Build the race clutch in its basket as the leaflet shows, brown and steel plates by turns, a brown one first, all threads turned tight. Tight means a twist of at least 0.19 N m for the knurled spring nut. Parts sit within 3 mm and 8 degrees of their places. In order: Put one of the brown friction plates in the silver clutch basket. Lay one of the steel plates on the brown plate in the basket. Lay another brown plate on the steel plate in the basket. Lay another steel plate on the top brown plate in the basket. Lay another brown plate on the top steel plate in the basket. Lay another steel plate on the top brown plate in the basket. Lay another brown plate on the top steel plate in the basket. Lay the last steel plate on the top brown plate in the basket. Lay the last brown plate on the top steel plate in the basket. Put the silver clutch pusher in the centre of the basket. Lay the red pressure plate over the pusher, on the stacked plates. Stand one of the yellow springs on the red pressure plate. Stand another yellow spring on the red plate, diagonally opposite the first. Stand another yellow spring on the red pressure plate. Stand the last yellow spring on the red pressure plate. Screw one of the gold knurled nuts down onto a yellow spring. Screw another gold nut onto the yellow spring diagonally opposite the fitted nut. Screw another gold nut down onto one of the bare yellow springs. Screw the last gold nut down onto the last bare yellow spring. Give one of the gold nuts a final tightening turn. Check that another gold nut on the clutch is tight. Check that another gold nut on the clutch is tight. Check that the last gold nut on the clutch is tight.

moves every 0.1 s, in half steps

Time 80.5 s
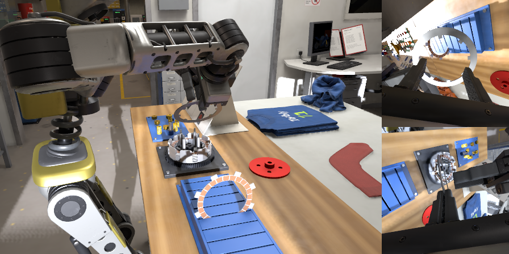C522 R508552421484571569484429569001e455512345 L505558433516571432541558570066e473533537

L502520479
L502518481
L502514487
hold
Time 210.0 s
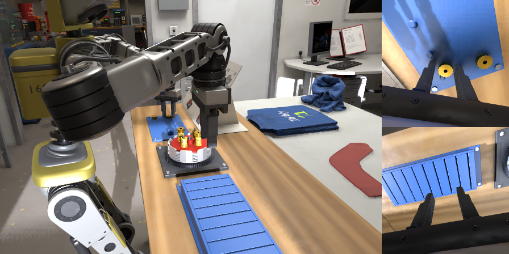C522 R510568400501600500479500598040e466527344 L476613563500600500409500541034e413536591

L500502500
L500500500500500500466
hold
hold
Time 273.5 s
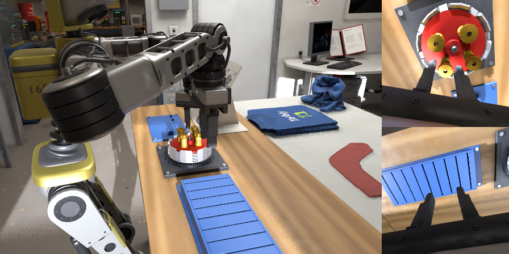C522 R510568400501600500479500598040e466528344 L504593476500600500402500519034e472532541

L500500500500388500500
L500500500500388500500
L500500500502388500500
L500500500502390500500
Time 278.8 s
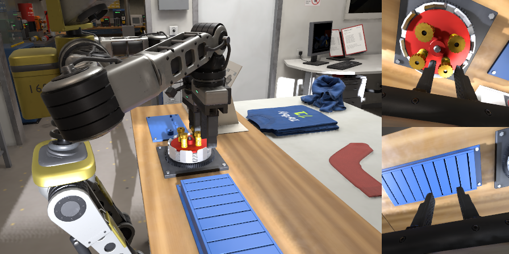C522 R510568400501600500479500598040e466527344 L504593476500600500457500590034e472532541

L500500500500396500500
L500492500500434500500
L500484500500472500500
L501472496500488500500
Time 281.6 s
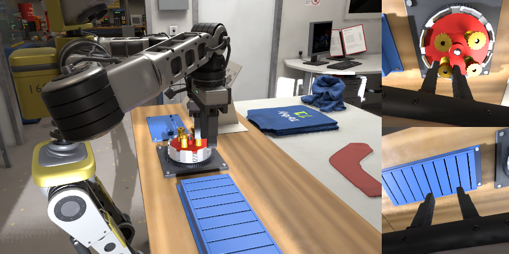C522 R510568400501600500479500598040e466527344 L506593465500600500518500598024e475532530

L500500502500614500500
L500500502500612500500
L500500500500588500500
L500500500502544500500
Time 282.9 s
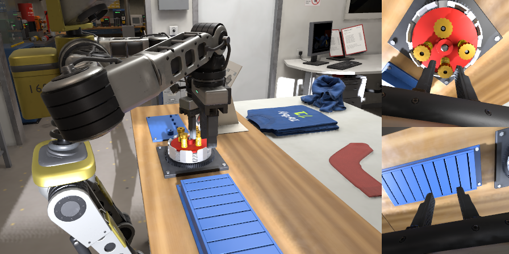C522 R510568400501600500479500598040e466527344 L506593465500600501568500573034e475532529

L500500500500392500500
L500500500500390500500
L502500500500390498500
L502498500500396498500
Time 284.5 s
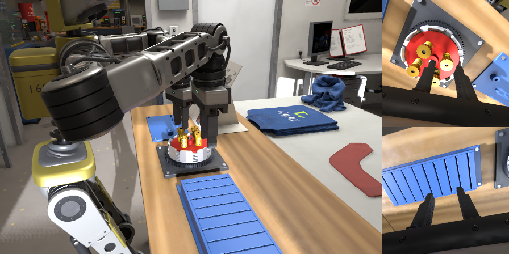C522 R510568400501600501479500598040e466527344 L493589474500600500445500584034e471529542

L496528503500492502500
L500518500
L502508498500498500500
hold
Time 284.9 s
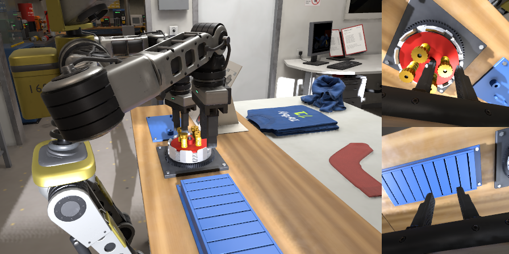C522 R510568400501600500479500598040e466527344 L492593474500600500442500582034e471531542

L500500500
L500500502500500500466
hold
hold
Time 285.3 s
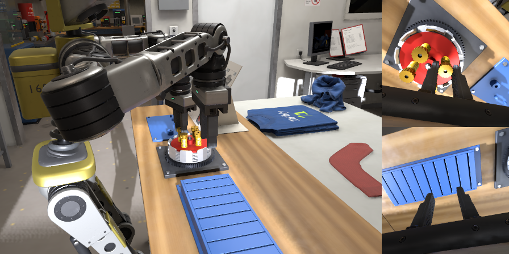C522 R510568400501600500479500598040e466527344 L492593474500600500442500581024e471531542

hold
L500500500500508500500
L500500500500548500500
L498500500500590500500
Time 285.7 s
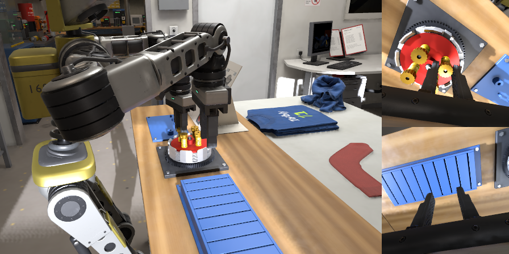C522 R510568400501600500479500598040e466527344 L492593474500600500454500589024e471531542

L498500500500610500500
L500500502500612500500
L500500502500612500500
L500500500502614500500
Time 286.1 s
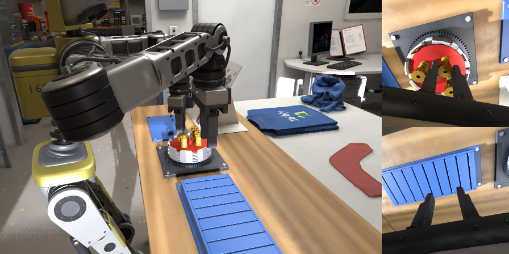C522 R510568400501600501479500598040e466527344 L492593474500600500533500594024e471531543

L500500502502614500500
L500500502500606502500
L500500500500566500500
L500500500500526500500
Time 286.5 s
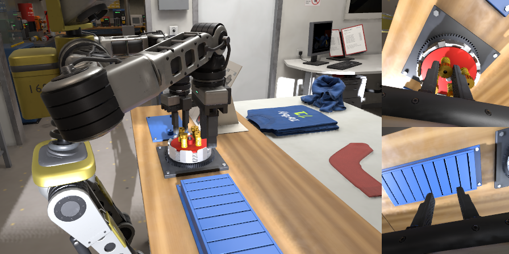C522 R510568400501600501479500598040e466527344 L492593474500600500586500551024e471531542

L500500500500506500500
hold
L500500500500500500511
hold
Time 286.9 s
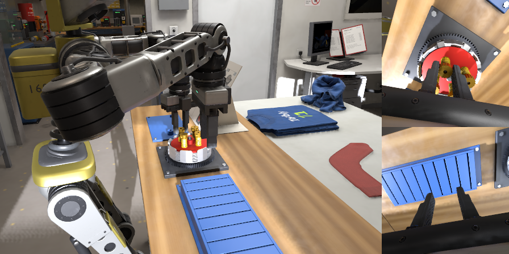C522 R510568400501600500479500598040e466527344 L492593474500600500587500549032e471531542

hold
hold
L500500500500492500500
L500500500500454500500
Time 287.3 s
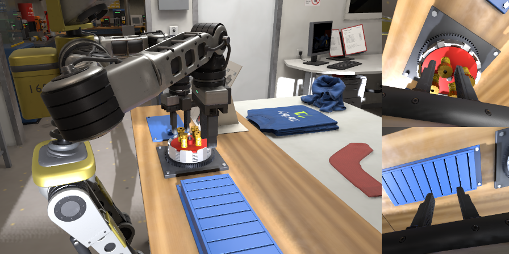C522 R510568400501600500479500598040e466527344 L492593474500600500586500551034e471531542

L500500500500412500500
L500500500500394500500
L500500500500390500500
L500500500500388500500
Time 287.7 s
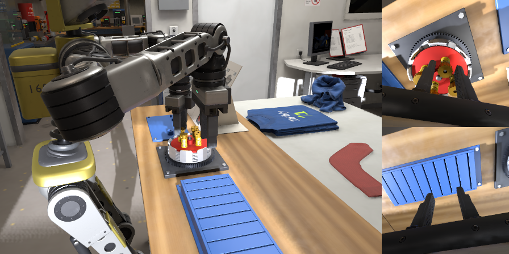C522 R510568400501600500479500598040e466527344 L492593474500600500530500595034e471531542

L500498500500396500500
L500492500500432500500
L500484500500470500500
L501472496500482500500
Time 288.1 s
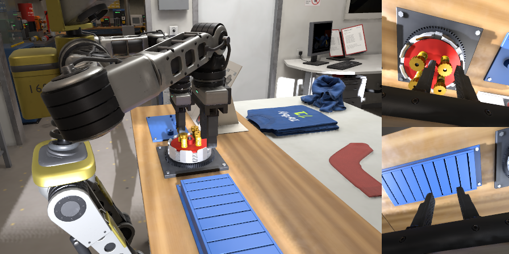C522 R510568400501600500479500598040e466527344 L492591474500600500478500597034e471530543

L504466487500480500500
L507472472502478500500
L508482460500478500500
L510498457500476500500
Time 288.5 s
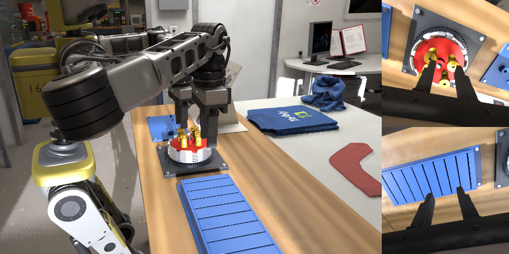C522 R510568400501600500479500598040e466527344 L493585468500600500462500593034e473527537

L509514462500476500500
L507528474500478498500
L504534487500480498500
L499530496500484500500
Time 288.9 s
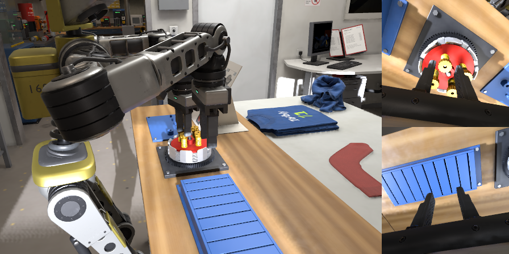C522 R510568400501600500479500598040e466527344 L495590462500600501447500585034e474530531

L500520500500490500500
hold
L500502500500498500500
L500500500500498500466
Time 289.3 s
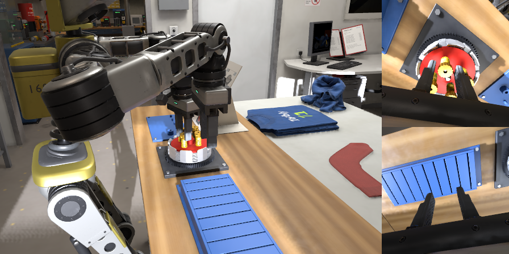C522 R510568400501600500479500598040e466527344 L495593462500600501443500582034e474531531

L500500500500500500500
hold
hold
L500500502500508500500
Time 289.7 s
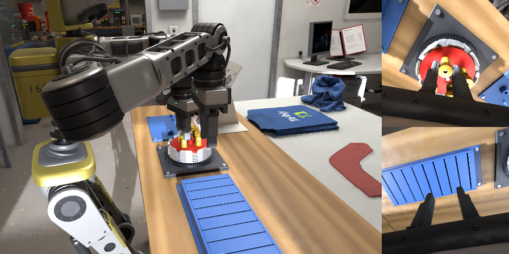C522 R510568400501600500479500598040e466527344 L495593462500600501443500582024e474531531

L500500500500548500500
L500500500500590500500
L498500500500608502500
L498500500500612502500
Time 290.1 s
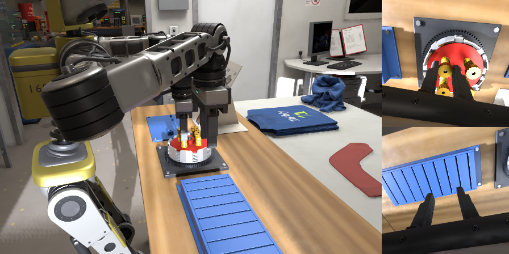C522 R510568400501600501479500598040e466527344 L495593462500600500503500600024e474531531

L500500502500614500500
L500500502500614500500
L500500500500612500500
L500500500500606500500
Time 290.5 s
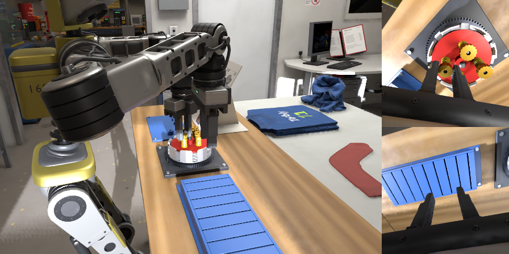C522 R510568400501600500479500598040e466527344 L495593462500600500576500565024e474531531

L500500500500568500500
hold
hold
hold
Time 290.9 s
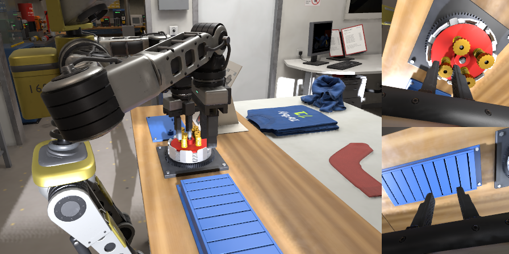C522 R510568400501600500479500598040e466527344 L495593462500600500587500549023e474531531

L500500500500502500511
hold
hold
hold
L500500500500474500500
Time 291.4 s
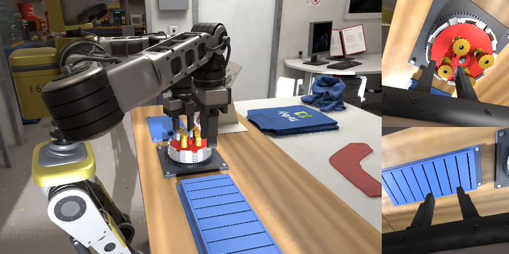C522 R510568400501600500479500598040e466527344 L495593462500600500587500549034e474531531

L500500500500430500500
L500500500500400500500
L500500500500390500500
L500500500500390500500
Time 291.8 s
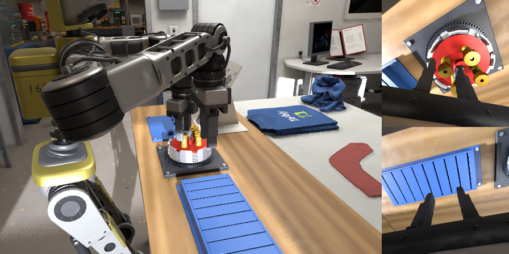C522 R510568400501600500479500598040e466527344 L495593462500600500540500592034e474531531

L500500500500390500500
L500496500500412500500
L500490500500452500500
L502480502500478500500
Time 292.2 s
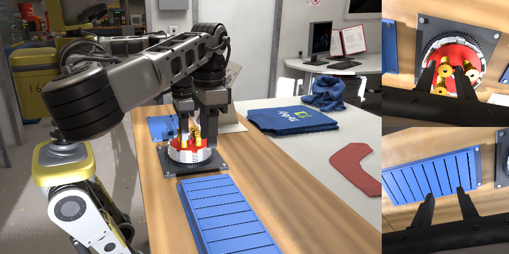C522 R510568400501600500479500598040e466527344 L495592462500600500479500598034e474531531

L503470505500480500500
L509466515500476500500
L515474525500474500500
L524484536500472500500
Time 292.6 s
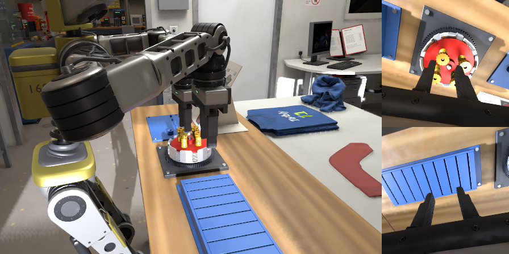C522 R510568400501600501479500598040e466527344 L497586466500600500463500593034e474527534

L529494545500470500500
L529504545500470500500
L524516538500472500500
L515526525500474500500
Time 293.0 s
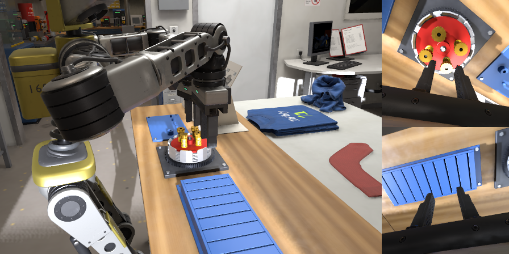C522 R510568400501600500479500598040e466527344 L503586475500600500443500582034e472528540

L507532513502474500500
L503530504502478500500
L500522500500486500500
L500512500500492500500
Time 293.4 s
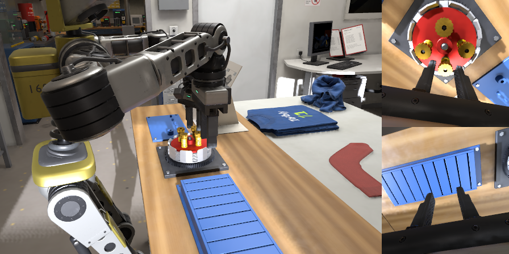C522 R510568400501600501479500598040e466527344 L504592476500600500431499572034e472530541

hold
hold
L500500500500500500466
hold
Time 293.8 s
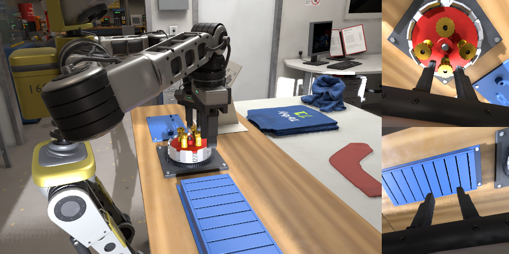C522 R510568400501600500479500598040e466527344 L504593476500600501430499571033e472531540

hold
hold
L500500500500508500500
L500500500500548500500
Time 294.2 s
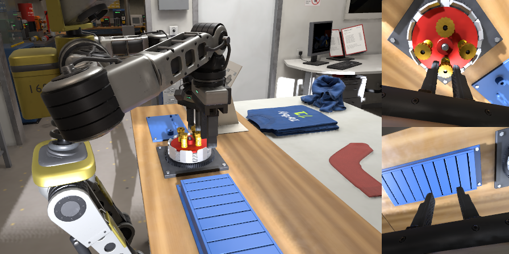C522 R510568400501600500479500598040e466527344 L504593476500600500431499572024e472531540

L500500500500590500500
L500500500500608500500
L500500500500612500500
L498500500500614502500
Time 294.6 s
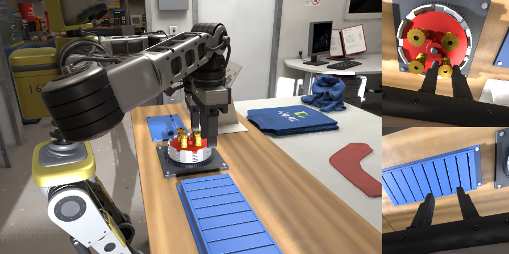C522 R510568400501600500479500598040e466527344 L504593476500600500497500600024e472531541

L498500500500614502500
L500500500500614500500
L500500500500604500500
L500500500500566500500
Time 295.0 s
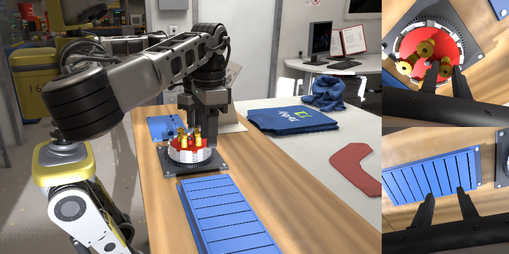C522 R510568400501600500479500598040e466527344 L503593476500600500570500571024e472531541

L500500500500526500500
hold
hold
L500500500500502500510
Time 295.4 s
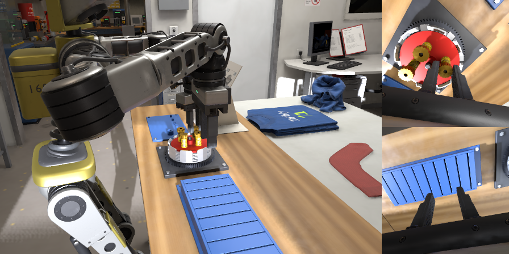C522 R510568400501600500479500598040e466527344 L504593476500600500577500563024e472531541

hold
hold
hold
hold
L500490500
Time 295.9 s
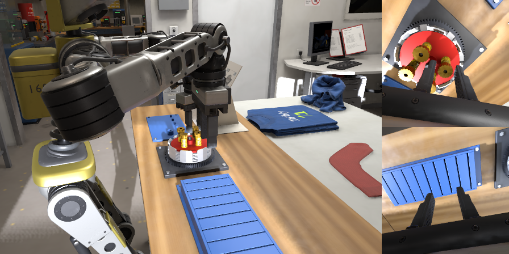C522 R510568400501600500479500598040e466527344 L503593476500600500578500563034e472531541

L500476500
L496458503500498500500
L494446509500494500500
L480446522500488500500
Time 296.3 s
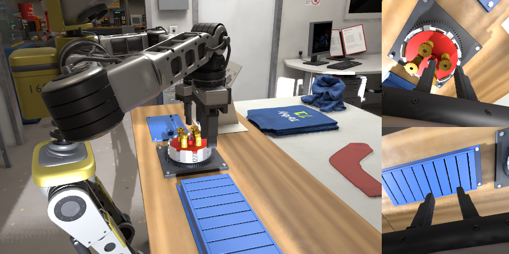C522 R510568400501600501479500598040e466527344 L503585477500600500577500564034e471527542

L466454535500480500500
L453462548500470500500
L446468558500466500536
L443472562500464502500
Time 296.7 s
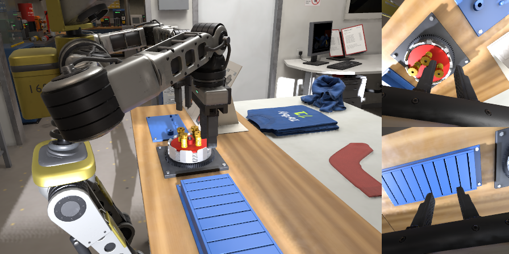C522 R510568400501600501479500598040e466527344 L493576487501600500562499578042e466522554

L443472560500464502500
L446474556500466500500
L451476553500468500500
L463482540500476502500
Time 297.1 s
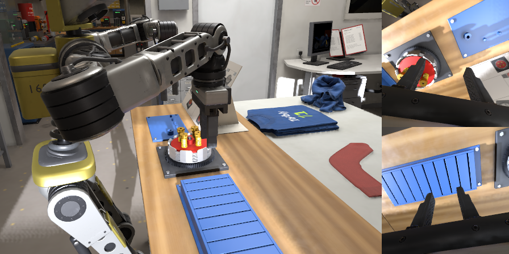C522 R510568400501600501479500598040e466527344 L482570500501600500540500592070e456519567

L476488525500486502500e476486521
L490494510
L496498503500498502500
hold
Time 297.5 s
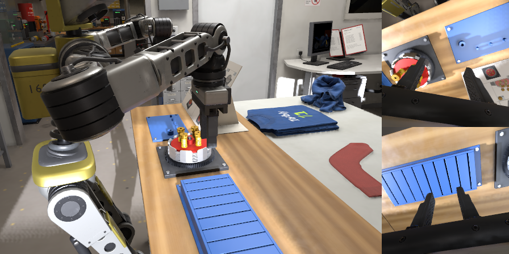C522 R510568400501600501479500598040e466527344 L478568503500600500534500594070e452517570

hold
hold
hold
hold
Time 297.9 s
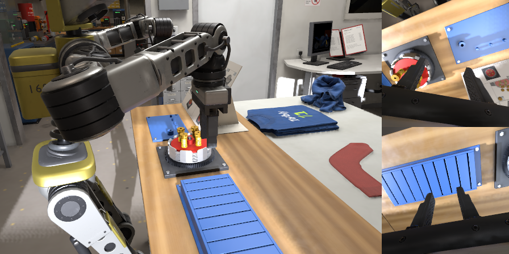C522 R510568400501600500479500598040e466528344 L478568503499600500534500594070e452517570

hold
hold
hold
hold
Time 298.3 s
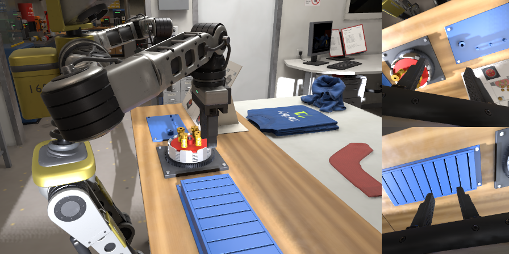C522 R510568400501600500479500598040e466528344 L478568503499600500534500594070e452517570

done
